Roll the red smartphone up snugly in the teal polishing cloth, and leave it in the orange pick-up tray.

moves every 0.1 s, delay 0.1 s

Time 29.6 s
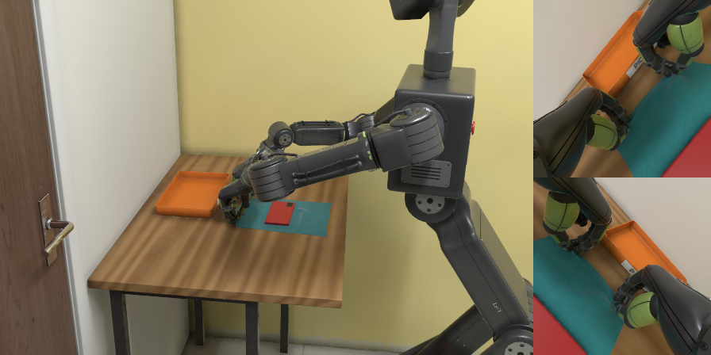C522 R484703694499600500401498486000t515542621i523555624m506554623r490540560l479540555e581659721 L477704661500600501588501452000t515457621i522445623m506447623r490460560l479460554e502638573

Rt501509497i499494498m500495498l500500498 Lr500499498l500499498
Rm500494498r500501498l500501498 Lm500503499
R503505499i499494498 Lt501492497i499505499m500504499l500499499
R503505499501500499500l500501499 Lr499499499l500499499
Rr499501499l500501499 Lt501491497
Rt501510496 Lm500504498r500499499
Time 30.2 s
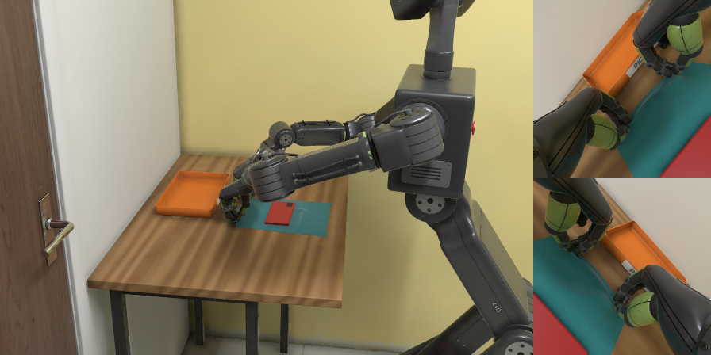C522 R484703694498600500401498487000t515542622i523554624m506553624r491541557l479541552e581659721 L477704661499600501588501452000t515457622i523447624m506448623r490459557l478459551e502638573

Rr499501499 L504505498i499505498r500498499
R503503499r500502499 L504503498
R503500499 L503500498499500500500t501490496i499506498m499505498
R505495499 L505494498
R508488498 L508488498
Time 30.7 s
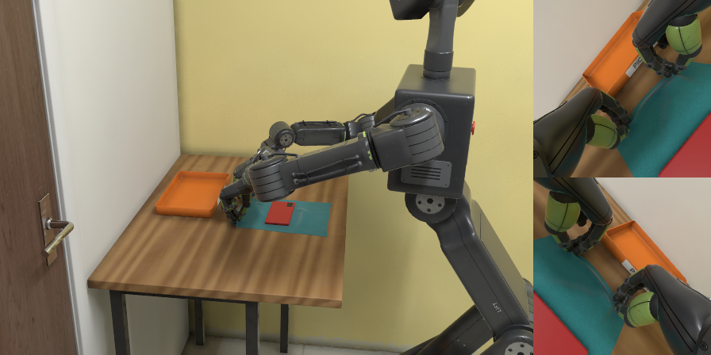C522 R484703694499600500401499487000t515542622i523554624m506553624r490543556l478542551e581659721 L478703661500600501588501452000t515457622i523447624m506448623r490457556l478458551e502638573

R510485497 L510485497
R511486497 L510486497
R507492498 L507492497
hold
R500499499
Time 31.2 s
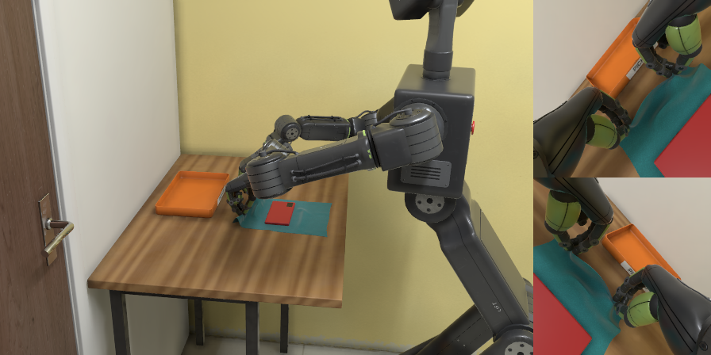C522 R489698694499600500401499487000t515542622i523554624m506553624r490543556l478542551e584657724 L482698660499600501588501452000t515457622i524447624m505448624r490457556l478458551e501635572

hold
hold
hold
R508491498 L508490498
R516483497 L517481496
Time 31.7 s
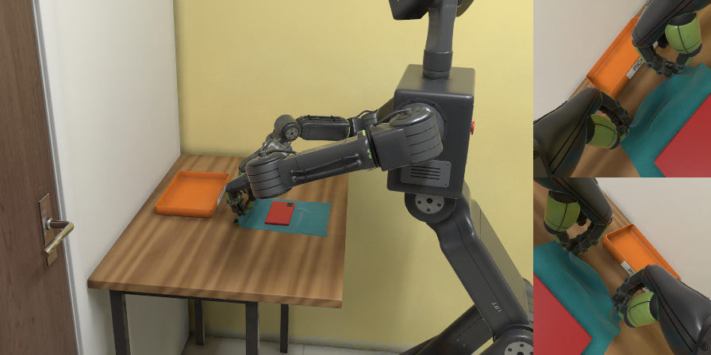C522 R489698694499600500401499486000t515542622i523554624m506553624r490543556l478542551e584657724 L482698660500600500588500452000t515457622i524447624m505448624r490457556l478458551e501635572

R525479495 L527477495
R532481493 L534480494
R537487493 L538487493
R538495493 L540495492
R534503493 L537504493
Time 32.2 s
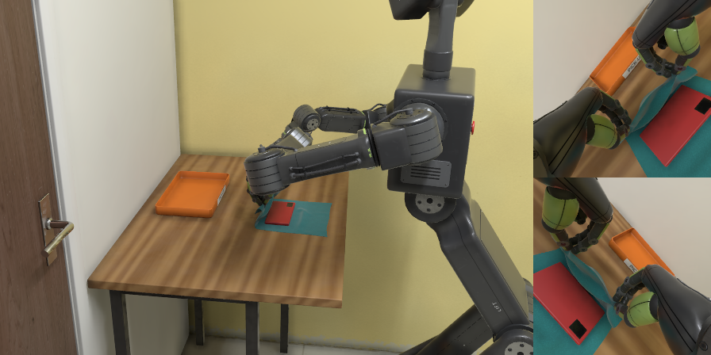C522 R504690691499600501401499487000t515542622i523554624m506553624r490543556l478542551e594654729 L498689658499600501588501452000t515457622i524447624m505448624r490457556l478458551e500633571

R528509494 L530510494
R521514495 L523515495
R516517496 L517517496
R513517496 L513518497e507516502
R510515497 L510517497
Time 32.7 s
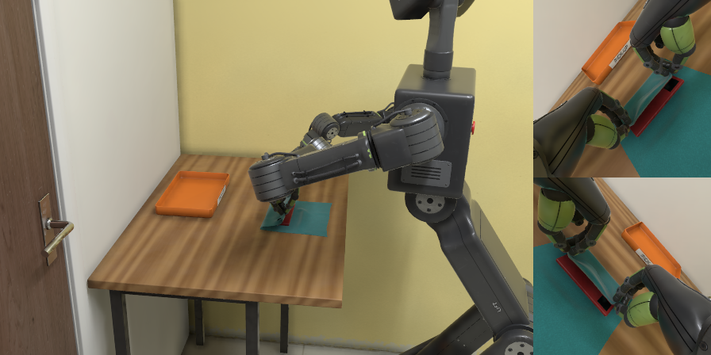C522 R517696689499600500401499487000t515542622i523553624m506553624r490543556l478542551e605653732 L512696655499600500588501452000t515457622i524447624m505448624r490457556l478458551e502638573

R506509498t501504499i499499500m500499499r500499502l500499501 L506510498t501496498i499501499m501500499r500501502l500501501
Rt500493501i500507501m500508501r500499504l500499503 Lt500508501i500492501m501491501r500501504l500501503
Rt500485502i500513501m500513501r500497507l501497506 Lt500516502i500487501m501485501r500503507l501503506
Rt500484502i501512500m500513501r500498507l501498507 Lt499517503i500487501m500486502r500502507l501502507
Rt500490501i501507500r500499505 Li500493500m500493501r500501505
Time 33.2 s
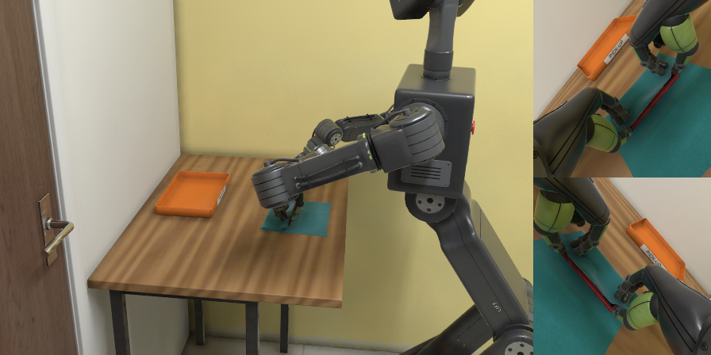C522 R519700688499600500401499486015t515532624i523563625m506563625r490540562l479539556e608653731 L514700655500600500588501452015t515467623i523437625m507437624r490460562l479461556e504642573

Lt500504500
Rt500499500r500500502 Lt500501500r500500502
R502499499t500499500i500501500r500500501 L502499498t500501500i500499500m500499500r500500501
R509499498 L509500497
R518500496 L517501496
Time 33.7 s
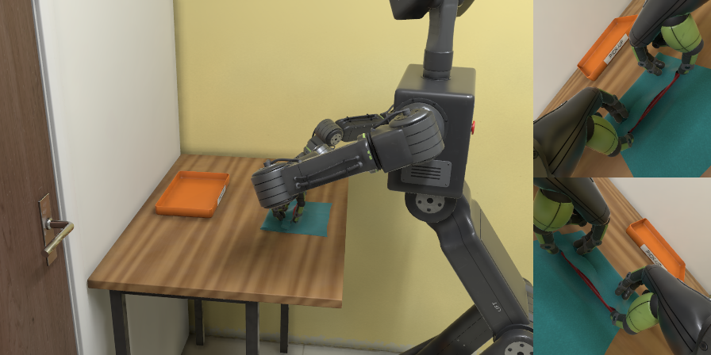C522 R519700688499600500401499486027t515526624i524567625m506568625r490540566l479539559e608653731 L514700655500600500588501452027t515474624i523432625m506432625r490460566l479461559e504642573

R523500495 L522500496
R526499495 L525499495
R528499495 L527499493
R529499495499500499500 L527499492499500499500
R528499495499500498500 L525499492e503502510
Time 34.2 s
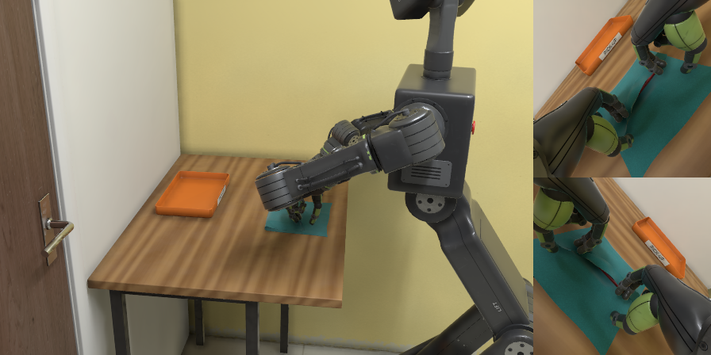C522 R532700686499600500401499486027t515525624i524568625m506568625r490540566l479539559e618648734 L527700652500600500588500452028t515475624i523432625m506432625r490460566l479461559e506645576

R525500496 L522499492499499499500e501496512
R515500497 L513499494e500495508
R505499499 Le499497503
hold
hold
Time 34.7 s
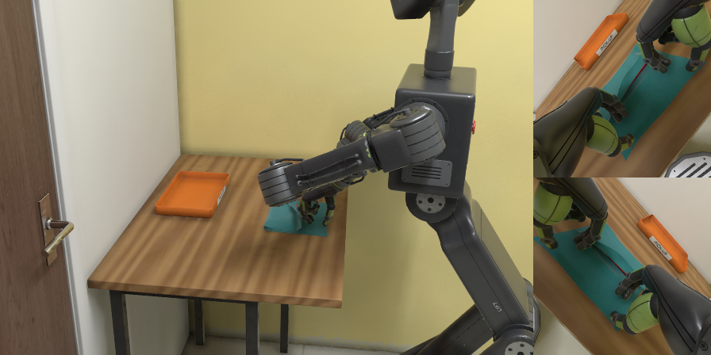C522 R540700685501600500401500487027t515525624i524568625m506568625r490540566l479539559e624642736 L534700650501600499588499453028t515475624i523432625m506432625r490460566l479461559e506644580

hold
hold
hold
R501500500
hold
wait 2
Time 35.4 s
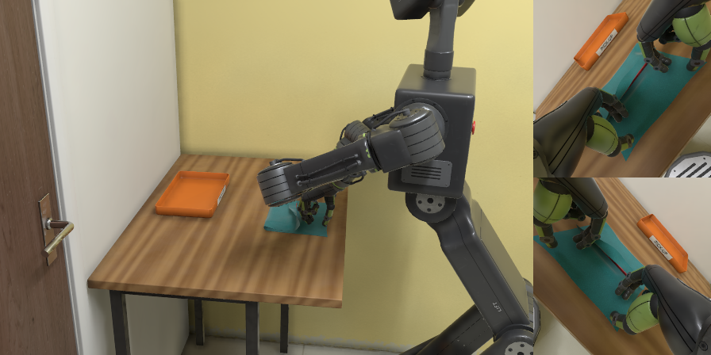C522 R540701686501600500401501486027t515525624i524568625m506568625r490540566l479539559e624642736 L534700650501600499588499453028t515475624i523432625m506432625r490460566l479461559e506644580

R502500498 L502501499
R504503497 L504504498501501500500
R505506497501500500500 L504507498
R503508498 L502508498
R501508499 L501508499
R501506500 L501506499
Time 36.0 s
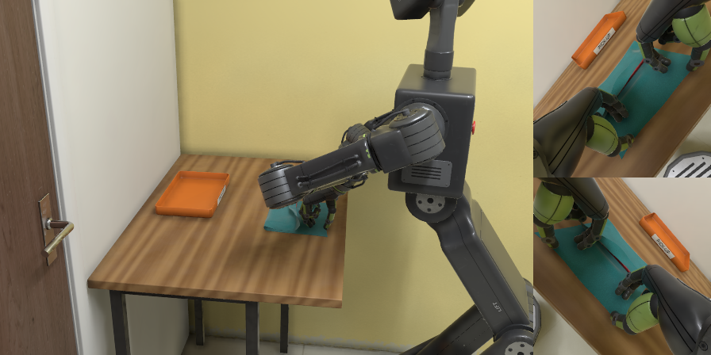C522 R542703685501600500401501486027t515525624i524568625m506568625r490540566l479539559e625643735 L535703650501600500588499453028t515475624i523432625m506432625r490460566l479461559e507645580

Rm500501501 L501506498
R501505500t500500501i500502501m500502501 L501505498
R500504500t500503501i500497501m500496501 L500504499t501496500i501503500m500504500
L499504499
R499504500t500506500i500495500m500495500 L498504499t501495500m500504500
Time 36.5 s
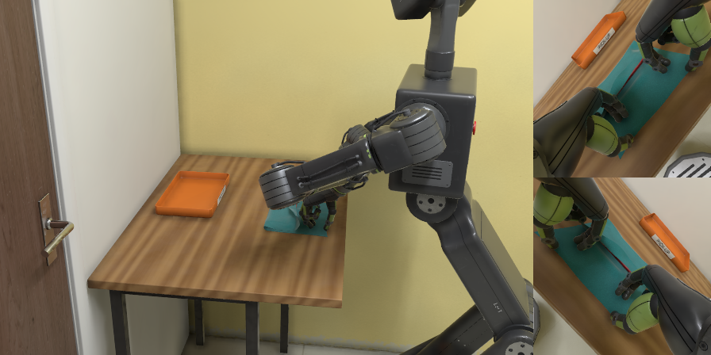C522 R542703685500600500401500486026t515526625i524567625m506567625r490540566l479539559e625643735 L535704650500600500588500452026t514474624i523433625m506433625r490460566l479461559e507646580

R498504500t500507500i500495500m500496500 L497504499t501495500i500503500m500504500
R497504500t500506498i500498499m500498499 L496503500t501494500i500503501
R497504500t501514496i499495498m500495498r500500498l500501499 Lt501493500i500503501
R496503499t501521494i499492498m500492497r500500497l501500497 L496504500t501496499i499500500
R496502499t501520494r500500497l501500497 L496504500t501490497i499503499m500505499r500500498l500499499
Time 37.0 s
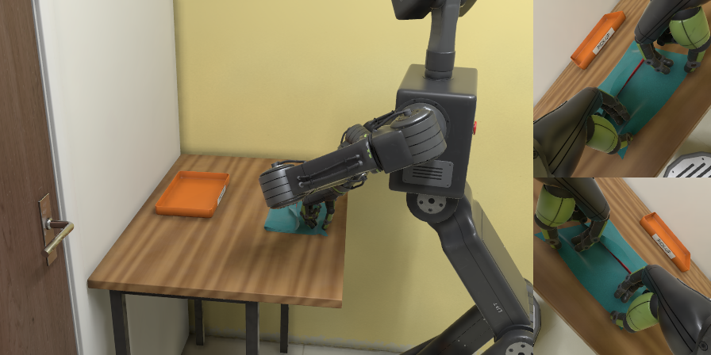C522 R541703685501600500401501487016t515529624i524560624m506560624r490540565l479539559e624644735 L534703650501600500588499452016t514470625i524439625m506439625r490460566l479461559e507645580

R497502499t501511497r500500497l501500497 L496503500t502483495i499506498m499508497r500500497l501500497
R498503499i499497499m499497499r500500497 L496503499t502483495i499506498m499508497r500500497l501500497
R498503499t501506498i499497499r500500497l500500498 L498502499r500500497l501500497
R498503500t501507498i499497499m500497499r500500497l500500498 L498502499i500503499r500500497
R498503500m500497499l500500498 L497503499t501493497m500503499r500500497l500500498
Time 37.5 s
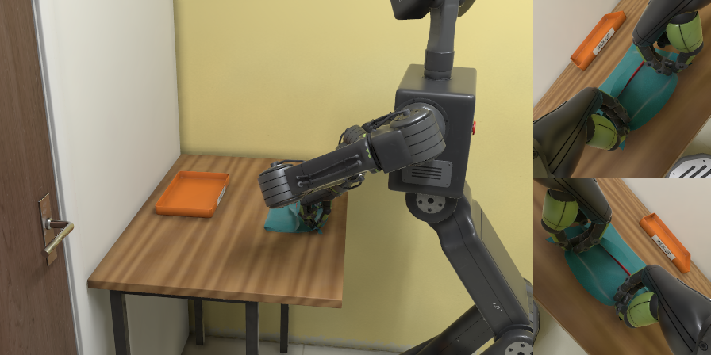C522 R539704685500600500401500486000t516543621i523554623m506554623r490540561l479539555e623645734 L533704651501600500588499452000t515458621i523444623m506446623r490460562l479461556e507645580

R498503500i500496499r500501498l500501498 L497503499i500503500r500500497l500500498
R498504500m500496499r500501498 L498503499l500499498
Rt501508498l500501499 L498504499t501492497m500503499r500499498l500499498
Rt501508497i499496499r499501499l500501499 Lm500504499r500499498
Rt501509497m500496498 Lt502491497i499502500l500499499
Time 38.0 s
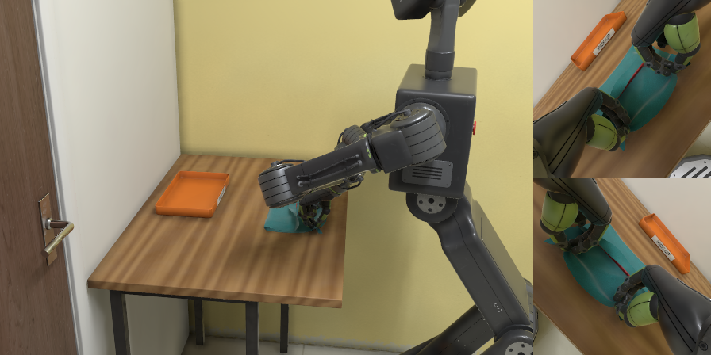C522 R538704685500600500401500486000t516543622i523554624m506554624r490541557l479541552e623646734 L532704651501600500588500452000t515459622i523447623m506447623r490459558l479460552e507645579

Ri499495499r500501499l500501499 Lr499499499l500499499
Rm499495498r500501499 Lt502490497
Rr500502499 Lr500499499l500499499
R500503499i499495498 L499503498r500499499
R500501500t501510496 L498501498t502489496i500503499m500504498r500498499
R499496500 L497496499
R495490500 L494490499
R492486500 L492486500
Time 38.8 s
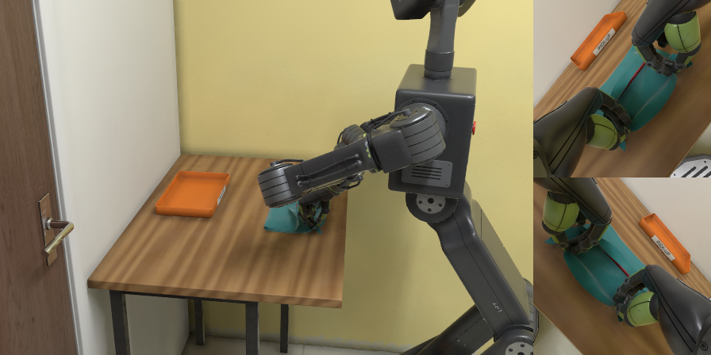C522 R538703685501600500401501487000t515543622i523554624m506552623r490543556l478542551e622646734 L532703651501600500588499452000t515458622i523446624m506447623r490457556l478458551e506644579

R491486500 L491486500m500505498
R493490500 L493490500
R496495500 L497495500
hold
Li499504499
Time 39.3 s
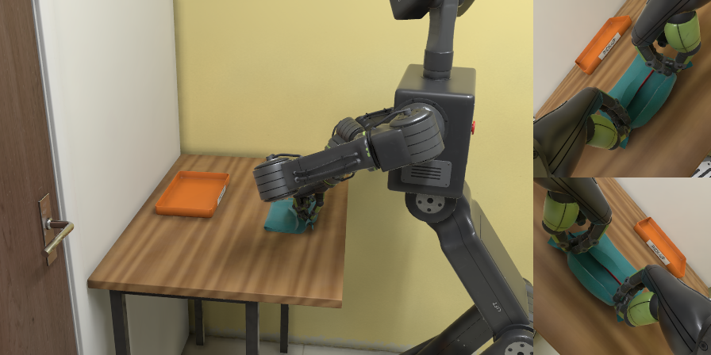C522 R534698685501600500401501486000t515543622i523554624m506552623r490543556l478542551e619646735 L528698652501600500588499452000t516458622i523446624m506447624r490457556l478458551e504640578

hold
R497494499 L497496499
R490486500 L491489500
R479482501 L483485501
R469484503 L474486502
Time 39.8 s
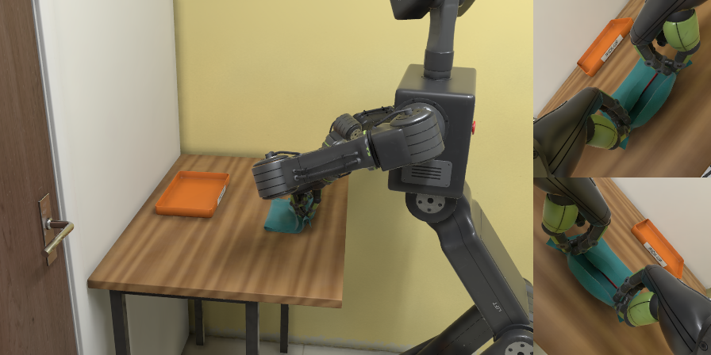C522 R531694686501600501401501487000t515543622i523554624m506552623r490543556l478542551e617646735 L525695652501600500588499452000t516458622i523446624m506447624r490457556l478458551e503639578

R464490504 L468492503
R464498504 L468499503i499505498
R469506503 L473505502
R477512501 L480509501
R484515501 L486512501e502508496
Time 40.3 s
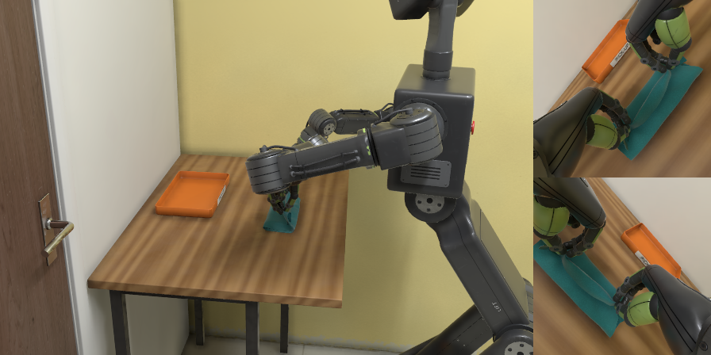C522 R513694688501600500401501486000t515543622i523554624m506552623r490543556l478542551e603653731 L510695654501600499588499452000t516458622i523446624m506447624r490457556l478458551e500633573

R489516501 L490514500
R494512500t501508497i499496499m500498499r500500501l500500501 L494511499t500492497i499503499m499503499r500500501l500500501
R498505499t500498500i500503500m501505501r500499502l500500503 Lt500501500i500497500m500496500r500501502
Rt500487502i500511501m501512502r500499505l501498506 L500500499t499512502i501490501m500488501r500501505l501502504
Rt500483503i500513501m501514502r500498505l501498507 Lt499516502i501488501m501486501r500502505l501503507
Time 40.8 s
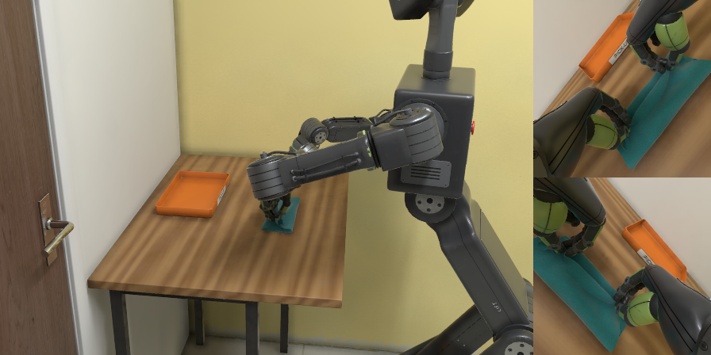C522 R509700689501600500401501486000t515542622i523556624m506555624r490543558l478541553e599657728 L506700655501600500588499452000t516458622i523444624m506445624r490458557l478458552e501636571

Rm500510501
Rr500500502l500499503 Lm500496501r500500502l500501504
Rr500500502 Lr500500502
Rr500500502 Lr500500502
Rr500500502 Lr500500502
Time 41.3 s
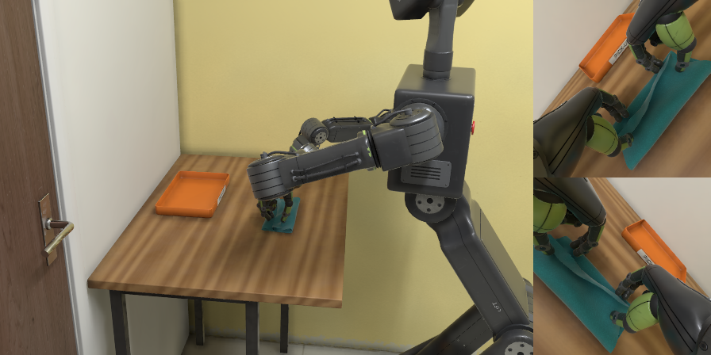C522 R509700689501600500401501487026t515526625i523568626m506568625r490541564l478539560e600657728 L506700655501600500588499452026t515474624i524433625m506432625r490459564l478461559e501636571

Rr500500502 Lr500500502
R496499499 L495499500
R487500500r500499501 L486500501r500501501
R479501501 L478500501r500501501
R475500502 L473500502
R474500502t500494500i500507500m500507500 L471500503t500507500i500493500m500493500
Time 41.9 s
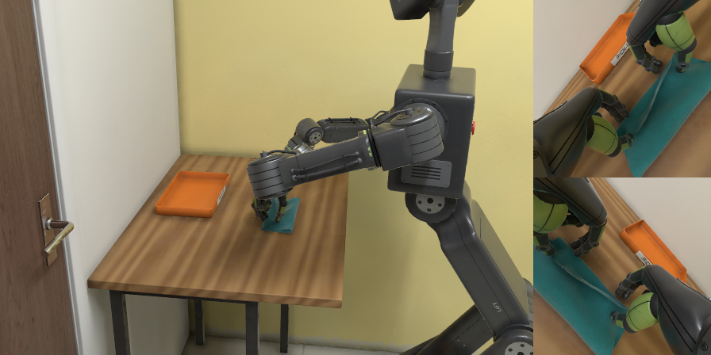C522 R504700689501600500401501487027t515526625i523568626m506568625r490540566l478539560e595658726 L500700655501600500588499452026t515474624i524433625m506432625r490460566l478461559e501635571

R474502503 L471501503
R480496502t500491500i500509500m500509500 L477495502
R489485500t500480499i500517500m500518500 L487483500
R500480496500502501500t500474499i500525500m500525500 L491474494
R510483490500504501500 L488473484
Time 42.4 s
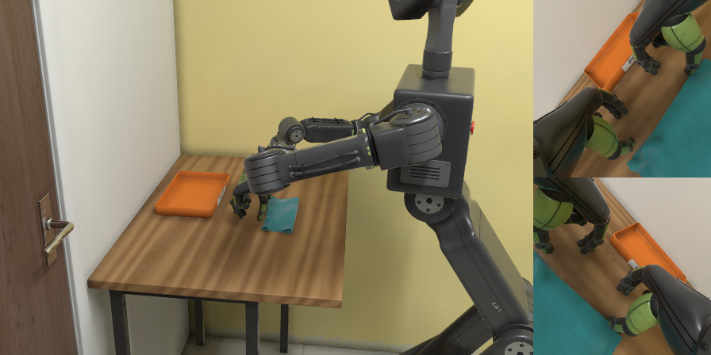C522 R492698691501600500401501486052t515514625i523580626m506581626r490540566l478539560e586659723 L487698657501600500588499452040t515480624i524426625m506426625r490460566l478461559e499632570

R516490484500506500500 L483477472500499501500
R518497482500507500500 L480483462
R519501481500507500500 L477486457
R520502481500507500500 L477487456500500500500
R520501482500507500500 L480488461
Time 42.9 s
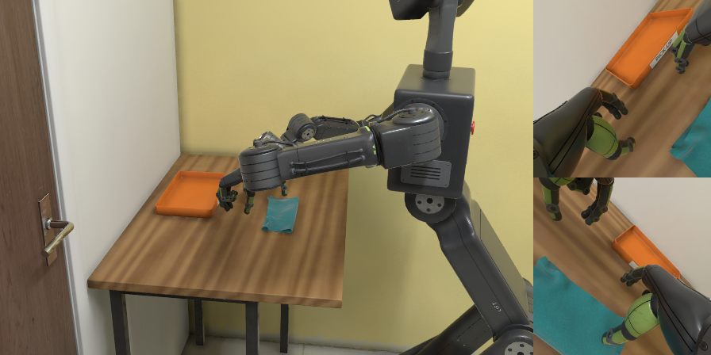C522 R500694684500600500400500497091t515493624i523600626m506600625r490540566l478539560e589661723 L478687642500600500588500453040t515481624i524426625m506426625r490460566l478461559e497624554

R520501483500507500500 L485491469
R520502483500507500500 L490494481500500501500
R519502483500507500500 L496497492
R515501487500505500500e502505494
R508500493
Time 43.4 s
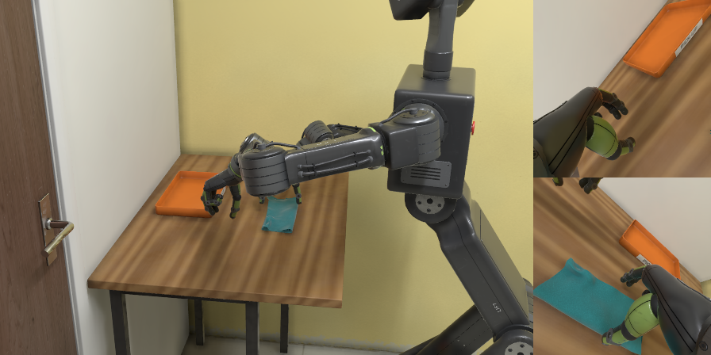C522 R510696674499600500401499511092t515493624i523600626m506600625r490540566l478539560e593666718 L470683628499600500588501453040t515481624i524426625m506426625r490460566l478461559e499620541

R503499497501501500500
hold
hold
hold
hold
hold
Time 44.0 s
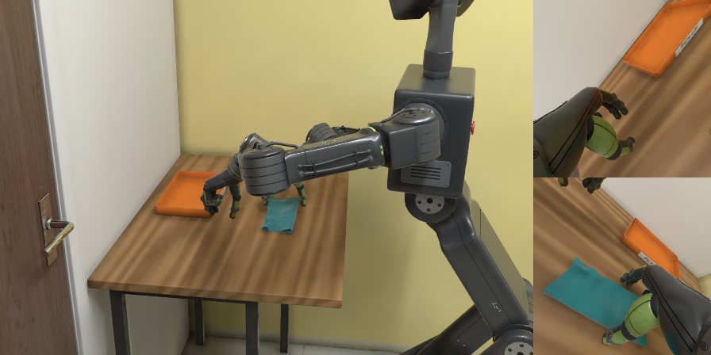C522 R512696672499600500401499513092t515493624i523600626m506600625r490540566l478539560e593667718 L470683628499600500588501453040t515481624i524426625m506426625r490460566l478461559e499620541

L501499500
hold
L501499500
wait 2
R501500500
R500506500
R499512500
R499516500
R500516500
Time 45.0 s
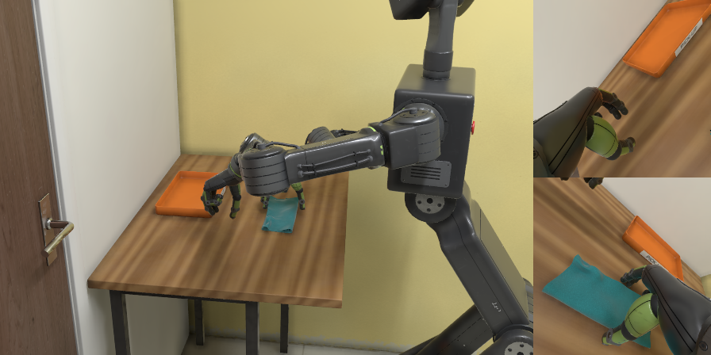C522 R511699673499600500401499513092t515493624i523600626m506600625r490540566l478539560e594667717 L470683629499600500588501453040t515481624i524426625m506426625r490460566l478461559e499620541

R501514499
R501511499
R502509499
R502508500t500508501i500495500m500493501
R501506500t500514501i500489500m501487501
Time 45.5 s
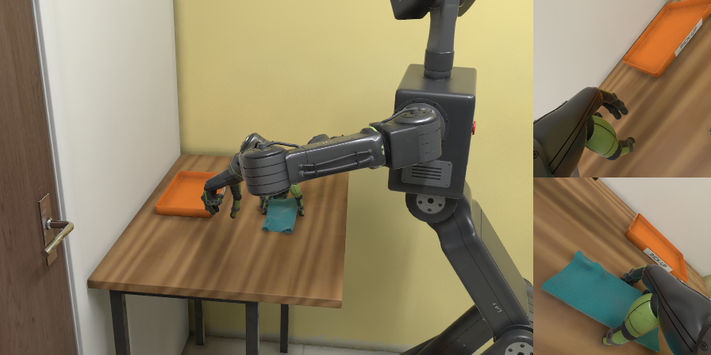C522 R511704673498600501401498513091t515493624i523600626m506599625r490540566l478539560e596669716 L470683628499600500588501453040t515481624i524426625m506426625r490460566l478461559e499620541

R501506500i500490500m501487501
R501506500t500514501i500490500m500487501
R501506501t500514500i500490499m500488500 L501499500
R501506501t501514500i500491499m500488500
R502505501t501514500i500492500m500488500
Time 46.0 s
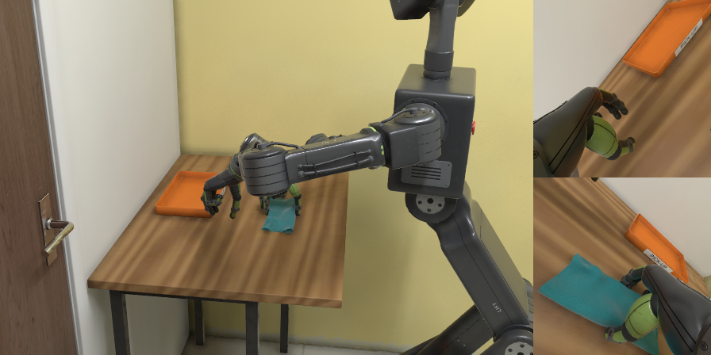C522 R510703673498600500401498513071t514500624i524584625m506588625r490540566l478539560e595669716 L470684628499600500588501453040t515481624i524426625m506426625r490460566l478461559e499620541

Rt501503500i500499500m500488500
Rt501515501i499493500m500495500r500500499l501500499
R503505500t501529499i499486499m499489498r500500497l501500497
Rt502541495i499481498m499484497
Rr500500497l501500497
